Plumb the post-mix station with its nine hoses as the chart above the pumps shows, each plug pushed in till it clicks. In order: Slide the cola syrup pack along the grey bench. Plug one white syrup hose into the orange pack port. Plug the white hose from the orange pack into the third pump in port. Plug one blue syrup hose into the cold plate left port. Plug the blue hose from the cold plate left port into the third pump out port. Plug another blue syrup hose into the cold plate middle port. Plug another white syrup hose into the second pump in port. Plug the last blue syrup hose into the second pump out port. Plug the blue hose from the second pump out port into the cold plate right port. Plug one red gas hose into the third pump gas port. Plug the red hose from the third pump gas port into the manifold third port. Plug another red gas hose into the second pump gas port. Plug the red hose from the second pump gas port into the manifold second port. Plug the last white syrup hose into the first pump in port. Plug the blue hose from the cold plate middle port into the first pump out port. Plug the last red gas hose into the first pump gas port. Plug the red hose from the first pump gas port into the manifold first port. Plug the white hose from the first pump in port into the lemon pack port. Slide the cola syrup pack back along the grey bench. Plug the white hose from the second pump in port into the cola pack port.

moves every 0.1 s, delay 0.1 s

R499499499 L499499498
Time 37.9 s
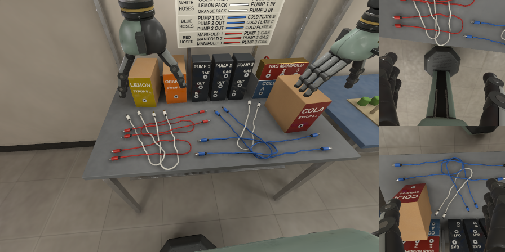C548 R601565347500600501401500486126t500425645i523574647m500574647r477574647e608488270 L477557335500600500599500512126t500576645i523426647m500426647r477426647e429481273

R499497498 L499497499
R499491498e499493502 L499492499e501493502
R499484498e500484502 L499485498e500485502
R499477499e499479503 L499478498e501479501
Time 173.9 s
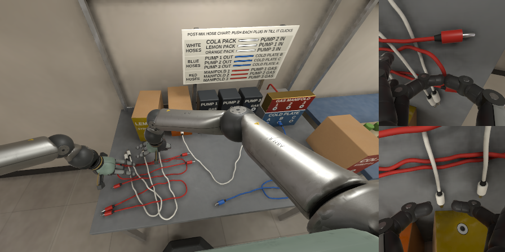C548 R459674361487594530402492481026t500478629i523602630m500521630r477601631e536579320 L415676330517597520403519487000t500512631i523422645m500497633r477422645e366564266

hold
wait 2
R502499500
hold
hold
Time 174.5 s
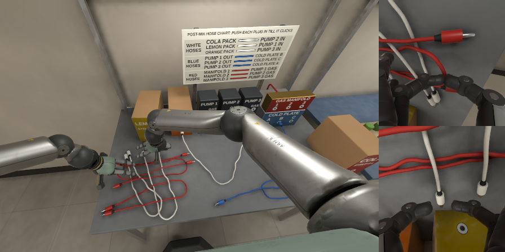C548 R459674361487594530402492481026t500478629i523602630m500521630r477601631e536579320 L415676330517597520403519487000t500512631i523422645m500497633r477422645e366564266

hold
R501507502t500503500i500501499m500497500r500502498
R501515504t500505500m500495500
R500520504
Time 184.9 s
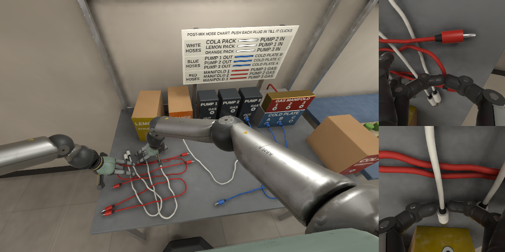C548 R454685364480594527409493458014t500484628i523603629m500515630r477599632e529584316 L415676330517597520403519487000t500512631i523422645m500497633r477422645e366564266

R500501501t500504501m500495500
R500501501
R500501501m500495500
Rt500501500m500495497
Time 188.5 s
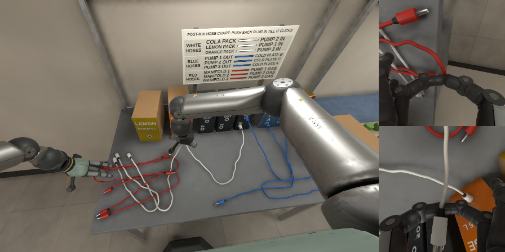C548 R496657362504593537416483551000t500492625i523578645m500504627r477588641e560562327 L389674327517597520403519487000t500512631i523422645m500497633r477422645e360561253

Rt500507497i500496502m500487493 L501498499
Rt500506498i500498501m500488495r500499500
Rt500507497i500500499m500489494r500503498 L501498499
Ri500502499m500488493r500505497
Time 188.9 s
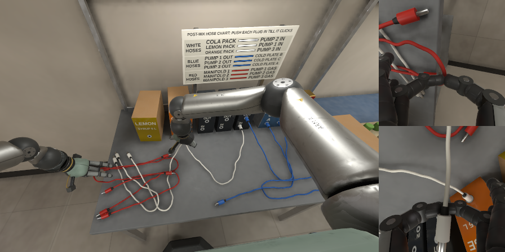C548 R496657362504593537416483551000t500492627i523574647m500503628r477582644e560562327 L389674327517597520403519487000t500512631i523422645m500497633r477422645e360561253

Rt500508496
Rr500505497
Rt500509495i500501499
Rm500487491
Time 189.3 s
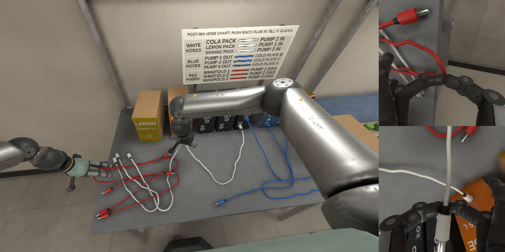C548 R496657362504593537416483551000t500492628i523577646m500503629r477587642e560562327 L389673327517597520403519487000t500512631i523422645m500497633r477422645e360560253

R506501499500501501500
R515505499501503501500
R522509499501505501500i500501500
R526511499500507501500
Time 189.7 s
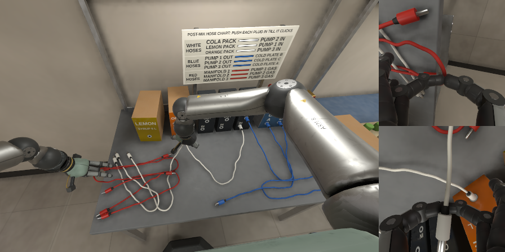C548 R500658362504593537417482553000t500492628i523577645m500503629r477588641e563563327 L389674327517597520403519487000t500512631i523422645m500497633r477422645e360560253

R527511500500507501500
R526511500501506501500
R525512499501506500500
R525513499501505500500
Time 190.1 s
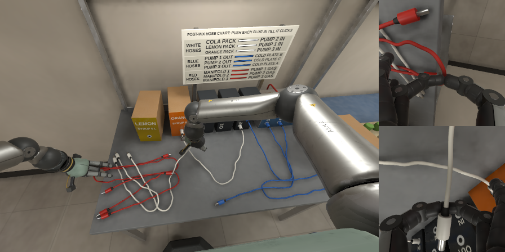C548 R511664363507593537423481561000t500492628i523578645m500503629r477588641e571566325 L389673327517597520403519487000t500512631i523422645m500497633r477422645e360560253

R525513499501505501500t500511493m500483488e515505496
R525514500500505501500t500513491m500481485e516505496
R523515500500504501500t500515490m500478482e514506496
R522519500500503500500t500516488m500476479
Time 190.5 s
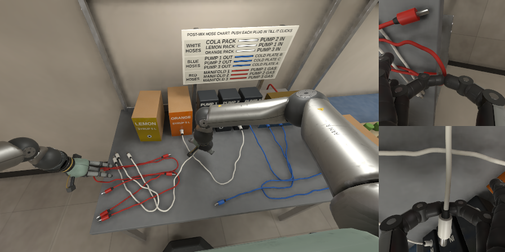C548 R521670363509592537428480567000t500492628i523578645m500504629r477588641e578568324 L389674327517597520403519487000t500511631i523422645m500497633r477422645e360560253

R518520501501502500500t500518486m500473476
R516523501501502501500t500517487i500497501m500474477r500499501
R512523500t500514490m500477482
R508520500500501500500t500512493i500495502m500481487r500498501
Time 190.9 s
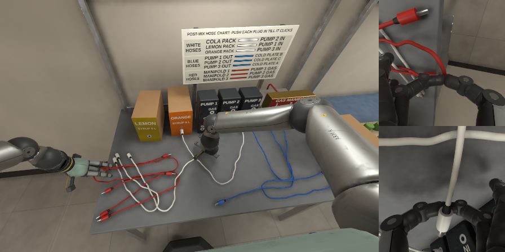C548 R528679364510592538430479569000t500493627i523577646m500504629r477587641e582573322 L389673327517597520403519487000t500511631i523422645m500497633r477422645e360560253

R505514500t500508495i500497501m500486491r500499500
R502506500i500500501
Rt500510494i500501500m500484489r500499501
R501501499t500512492i500501499m500481486r500497502
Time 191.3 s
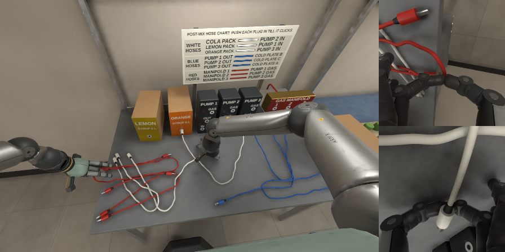C548 R529684364510592538431479569000t500492628i523576646m500504629r477586642e583576321 L389673327517597520403519487000t500511631i523422645m500497633r477422645e360560253

Rt500514490i500501499m500479483r500497501
Rt500511492i500503498m500482486r500500499
Rt500499498i500508496m500497494r500508495
Rt500486502i500516492m500514500r500513491
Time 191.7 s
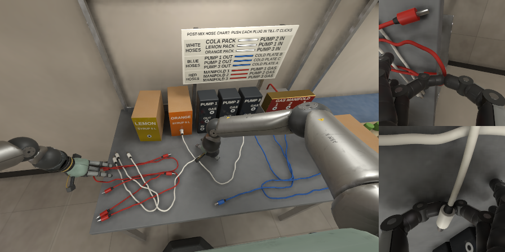C548 R529684364510592538431479569000t500493628i523578644m500504629r477583643e583576321 L389673327517597520403519487000t500511631i523422645m500497633r477422645e360560253

Rt500481502i500518490m500521502r500513491
Ri500516489m500519503r500512491
Rt500487502i500510492r500509493
Rt500489501i500504496
